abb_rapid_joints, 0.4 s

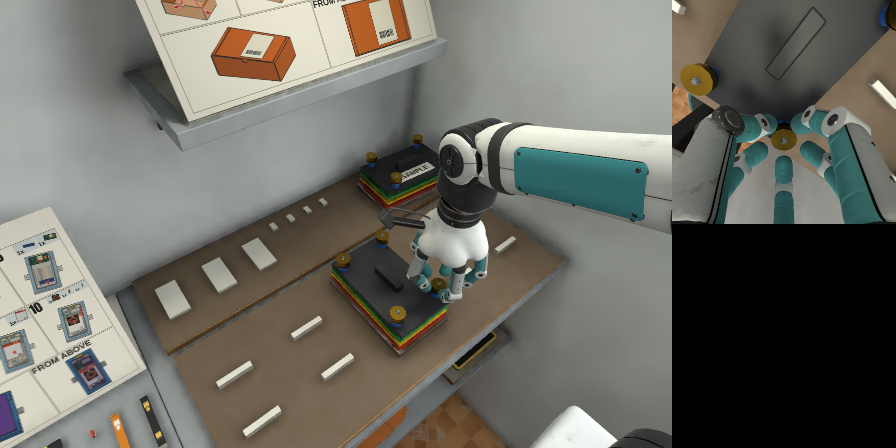R joints 11 -11 126 0 65 94, 407 -66 118, 0 0 -100, -25 -97 0, 33, tips 0 -24 147, 23 -8 146, 14 20 146, -15 20 146, -23 -7 146. Torso joints 534. Base. Camera 186 309 648, 57 -42 -70, -60 -80 -1
MoveAbsJ [10.8,-11.3,126.4,-0.1,64.7,94.0], vmax, fine, tool0;
g_MoveTo 33.3;
Set_thumb [0.0,-24.4,146.5];
Set_index [23.4,-8.0,146.4];
Set_middle [14.4,19.8,146.3];
Set_ring [-14.7,20.1,146.4];
Set_little [-23.5,-7.0,146.2];
Set_torso [534.4];
Set_base [0.0,0.0,0.0];

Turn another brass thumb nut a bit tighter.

MoveAbsJ [10.8,-10.3,127.6,-0.1,62.5,94.0], vmax, fine, tool0;
g_MoveTo 24.4;
Set_thumb [0.0,-19.4,146.5];
Set_index [19.4,-6.0,146.4];
Set_middle [11.4,16.8,146.3];
Set_ring [-11.7,16.1,146.4];
Set_little [-19.4,-6.0,146.2];
Set_base [0.1,0.1,0.0];
